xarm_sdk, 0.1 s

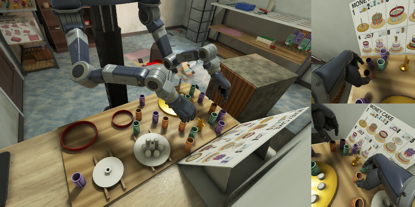R 642 82 112, -10 25 -96, 86 50 4, 29, tips 15 16 124, 15 77 126, 6 43 74, -10 40 66, -22 39 59. L 633 298 114, 16 -21 -97, -86 -50 -4, 29, tips 15 -16 124, 15 -77 125, 7 -44 75, -10 -40 66, -21 -39 60. Base. Camera 946 -282 607, -60 40 -69, 52 85 5
right.set_servo_cartesian([641.7, 82.1, 112.5, 177.6, -15.1, 120.7])
right.set_gripper_position(255)
right.move_thumb(15.0, 16.2, 124.4)
right.move_index(15.1, 76.9, 125.7)
right.move_middle(6.0, 43.2, 74.3)
right.move_ring(-9.9, 40.0, 65.9)
right.move_little(-21.5, 39.5, 59.2)
left.set_servo_cartesian([633.1, 297.7, 113.9, -177.8, -15.0, -60.5])
left.set_gripper_position(259)
left.move_thumb(14.7, -16.2, 124.1)
left.move_index(15.0, -77.1, 125.3)
left.move_middle(6.5, -43.8, 74.5)
left.move_ring(-9.7, -40.1, 65.6)
left.move_little(-21.3, -39.2, 59.5)
base.move(0.0, 0.0, 0.0)

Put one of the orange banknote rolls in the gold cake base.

right.set_servo_cartesian([641.9, 81.8, 108.1, 177.6, -15.1, 120.7])
right.set_gripper_position(246)
right.move_thumb(15.0, 17.2, 124.3)
right.move_index(15.0, 76.8, 125.7)
right.move_middle(5.9, 43.3, 74.5)
right.move_little(-21.3, 39.5, 58.9)
left.set_servo_cartesian([633.2, 297.8, 113.9, -177.8, -15.0, -60.5])
left.set_gripper_position(262)
left.move_thumb(14.8, -16.0, 124.1)
left.move_index(15.0, -77.0, 125.3)
left.move_middle(6.6, -43.8, 74.6)
left.move_ring(-9.7, -39.8, 65.5)
left.move_little(-21.1, -39.2, 59.5)
base.move(-0.2, 0.2, 0.0)
